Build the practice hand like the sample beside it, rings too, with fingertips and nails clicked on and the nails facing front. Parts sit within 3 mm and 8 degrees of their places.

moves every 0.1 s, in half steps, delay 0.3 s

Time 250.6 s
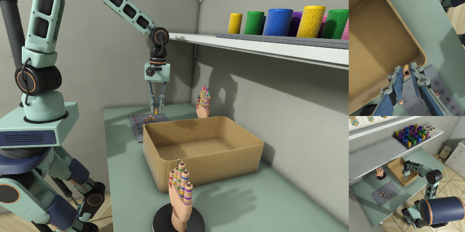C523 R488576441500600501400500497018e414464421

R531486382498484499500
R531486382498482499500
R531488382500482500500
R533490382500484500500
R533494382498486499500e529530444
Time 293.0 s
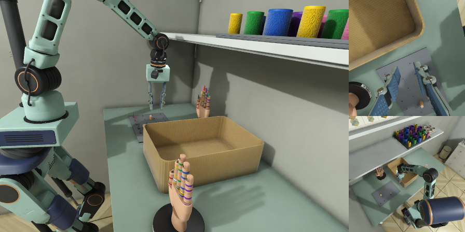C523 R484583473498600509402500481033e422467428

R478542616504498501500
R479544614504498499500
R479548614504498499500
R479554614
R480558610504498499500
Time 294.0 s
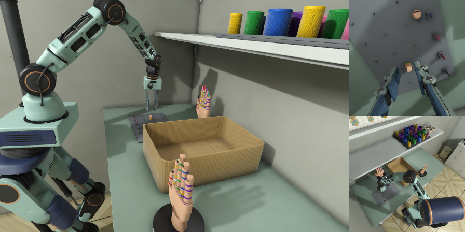C523 R472611534497599513403500478033e441489462

hold
hold
hold
R500500500
hold
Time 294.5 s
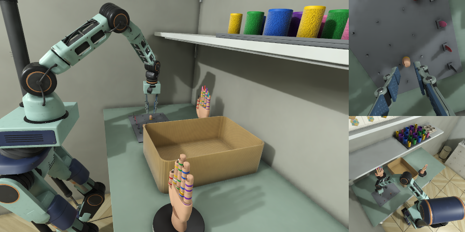C523 R471616537497599514402500478033e442493466

R500506500
R501514498
R501524498
R500532500
R500530500
R500524500
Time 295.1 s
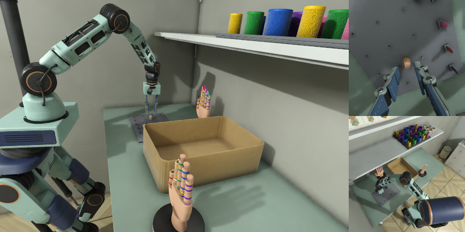C523 R471619537497599514402500478033e443495466

R499514502
hold
R498500499
hold
hold
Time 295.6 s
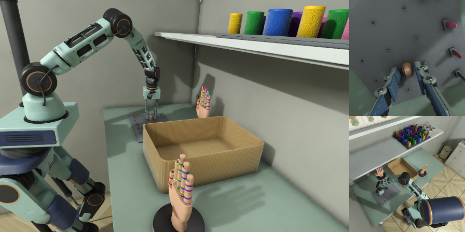C523 R471625537497599514402500478033e444497468

R500500500500502500468
hold
hold
hold
hold
hold
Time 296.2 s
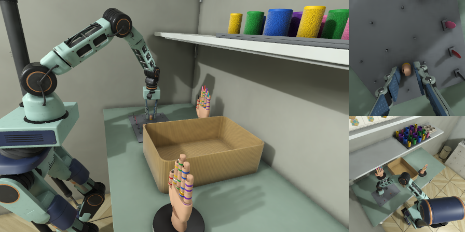C523 R471624537497599514402500479027e444497468

hold
hold
R502482499
R503462495
R508440475
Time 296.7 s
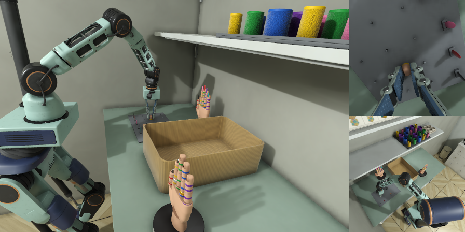C523 R471624537497599514402500479017e444497468

R515430450499506502500
R524424424499520502500
R527428410499534502500
R527434404499548502500
R528442400498558501500
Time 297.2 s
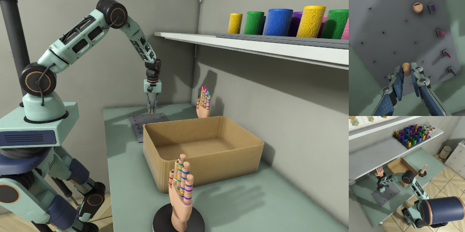C523 R475609527498599514401500485017e439486457

R529448396498562499500
R529452398498562499500
R529454396499564502500
R529458396499562502500
R528460394498560499500
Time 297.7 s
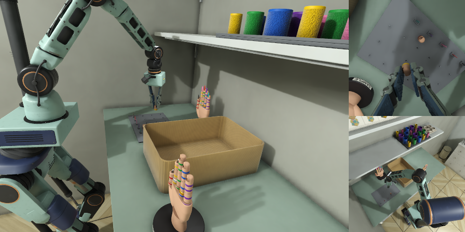C523 R483592499506599513407500538017e426471442

R526462393498562499500
R526462391498564501500
R527466389498562501500
R526468391498560499500
R524470393498562499500
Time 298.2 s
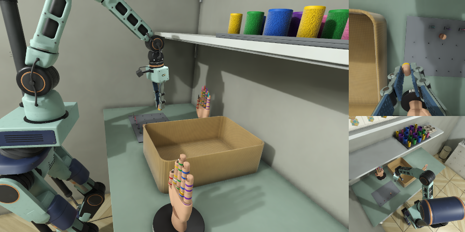C523 R490581470511599508445499584017e415464434

R525470389498562499500
R525472389498562499500
R523474388498562499500
R521476386500562500500
R521480388499562502500
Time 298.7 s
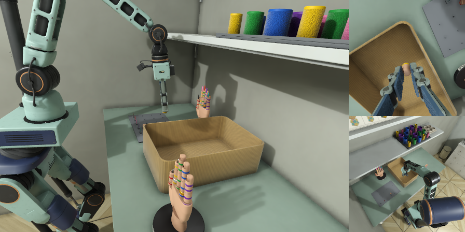C523 R497573439514599500501499600017e410462429

R521480388498562501500
R521482388498560499500
R518482385498560499500
R518486383498562499500
R518488385498562499500
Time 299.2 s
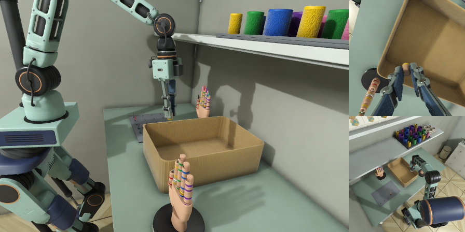C523 R503567408511599493557500582017e415464425

R516492384498556499500
R516496382498546499500
R514504390498530499500
R511510404498516499500
R507516434
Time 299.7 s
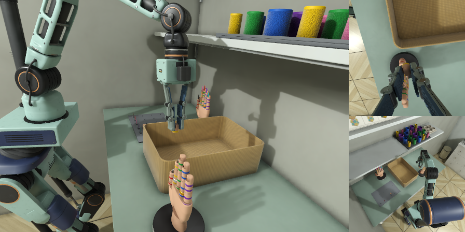C523 R508564376505599488591500541017e427470419

R506520462
R502514484
hold
hold
hold
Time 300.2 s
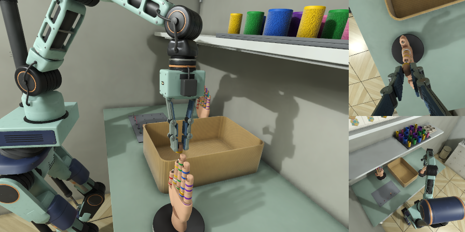C523 R510568360504599488594500535017e434475412

R501512502500502500500
R501522502
R501524502499502502500
R501520502
R502516501
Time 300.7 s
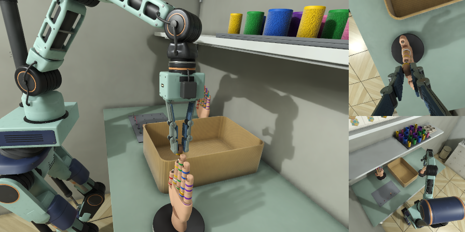C523 R510570360504599487594500534017e435476412

R500514500
R500518500
R500524500
R500532500
R502536501
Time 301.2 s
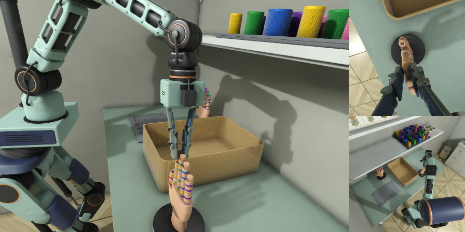C523 R510573360504599487594501533017e436477412

hold
hold
R500512500
R500500500
R500498500
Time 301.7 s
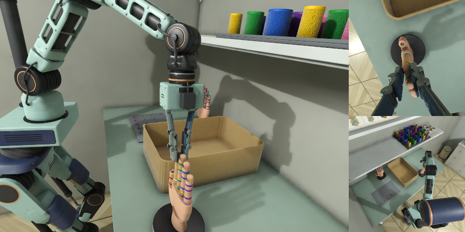C523 R510575360504599486594501533017e437477412

hold
hold
R500496500500500500515
hold
hold
hold
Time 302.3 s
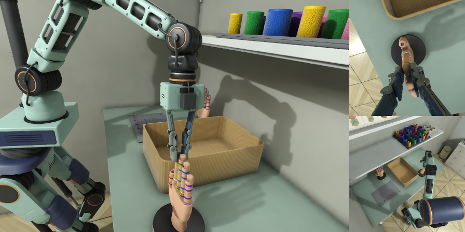C523 R510575360503599487594501533017e436477412

R499502502
hold
hold
hold
R500482500
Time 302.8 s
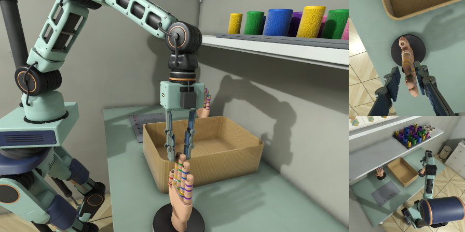C523 R510575360503599487594501533032e436477412

R499464502
R497456512
R495460528
R491470558500496500500
R483480589502490501500
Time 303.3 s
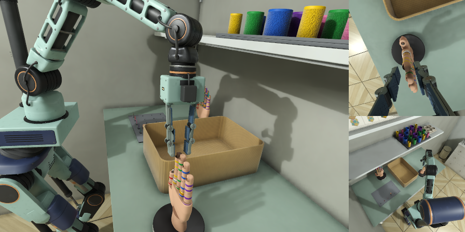C523 R510568361503599487594501533032e434475413

R478492610502482501500
R476500618504472501500
R475508622503466503500
R473512619503466503500
R471514621503466503500
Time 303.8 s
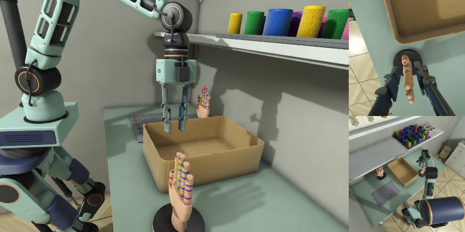C523 R505564386505599489589500546032e423468422

R469516618505464503500
R470520616505464503500
R469524618503464503500
R468526616503464503500
R465528617503464503500
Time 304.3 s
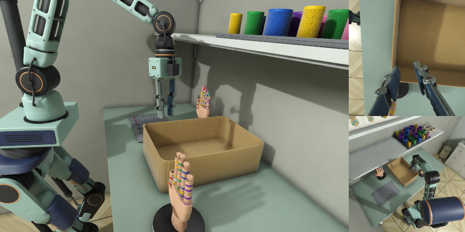C523 R497568419506600493568501573032e412463428

R465530613503466503500
R465532613503464505500
R463536612503464505500
R463540610503466503500
R461544610503464503500
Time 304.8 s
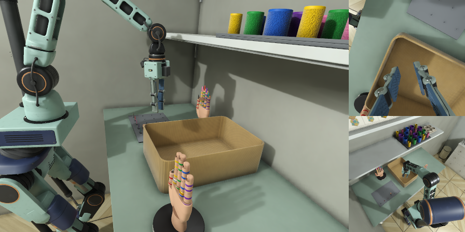C523 R487576450505600497540501592032e410462434

R460548607503464505500
R461554603503464505500
R462558600501466502500
R461566595501468502500
R461572587501470502500
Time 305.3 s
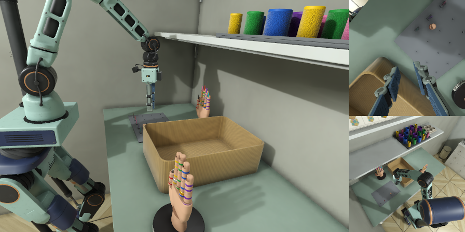C523 R476589480502600499507501600032e415466443

R467578570501478502500
R473580555502488501500
R486566531502496501500
R495544511
R498520501
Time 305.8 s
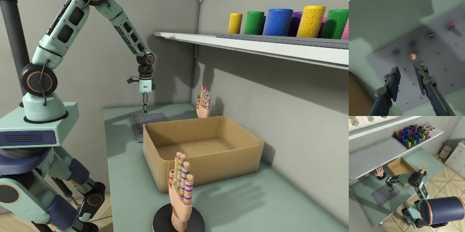C523 R466609502500600499484501599032e425475458

R498506499
hold
hold
R502512501
R502526501
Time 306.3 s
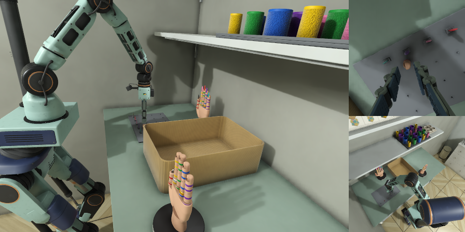C523 R465615503500600500484500599032e428478461

R500538500
R498542499
R500536500
R500526500
hold
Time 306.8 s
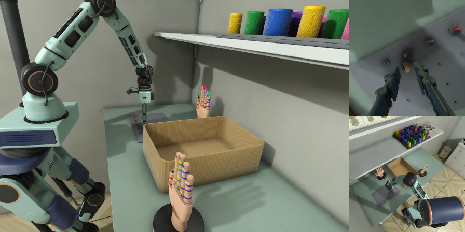C523 R466621503500600500484500599032e430481463

R500502500
hold
R500500500
R500500500500500500468
hold
hold
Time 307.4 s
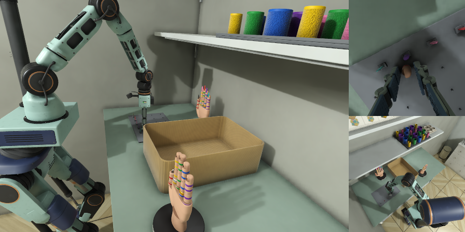C523 R466626503500600500484500599032e432484465

hold
hold
hold
hold
hold
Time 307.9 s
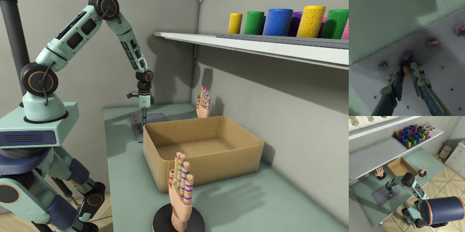C523 R466626503500600500484500599018e432484465

R500482500
R501458496
R508432484500502500500
R519414468500506500500
R529404452500514500500
R535406437499524502500
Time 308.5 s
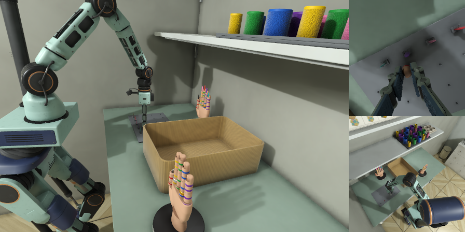C523 R466620503500600500484500599018e430481463

R542412426499532502500
R544422418499536502500
R548430409500538500500
R547438405498536499500
R548448401498536501500
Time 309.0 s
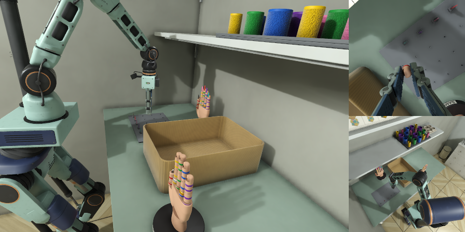C523 R476593484500600501508499600018e419468445

R549456397498536501500
R549464391500536500500
R545472390500536500500
R542480387498536499500
R542488387498536499500
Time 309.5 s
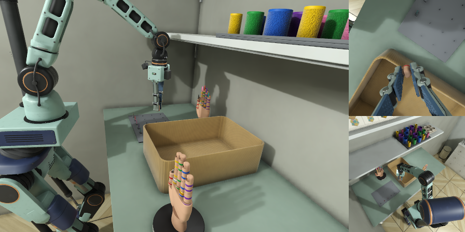C523 R489579459499600501538500593018e416465438

R538494384498536499500
R535500383498536499500
R531504380498536499500
R527510379498536499500e532518463
R523514380498536499500
